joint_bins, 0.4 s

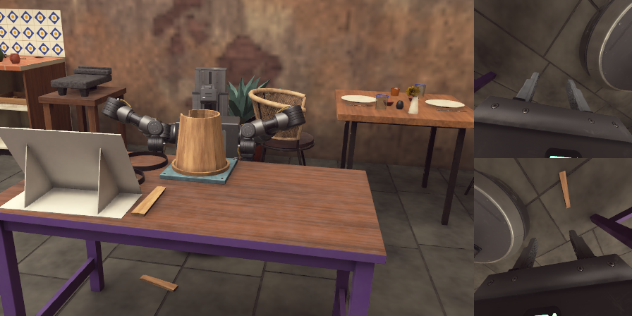R joints 129 33 -118 134 -65 19 -55, 400 -228 516, 1 -1 -100, 89 -46 1, 62. L joints 126 35 -114 134 -68 20 -69, 401 231 517, 0 0 -100, -97 -25 0, 54. Torso joints 199. Base. Camera 2476 249 1380, -94 -3 -33, -4 100 2

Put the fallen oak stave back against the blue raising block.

124 128 127 128 128 124 128 144 128 128 128 128 128 128 128 126 128 128 128 128
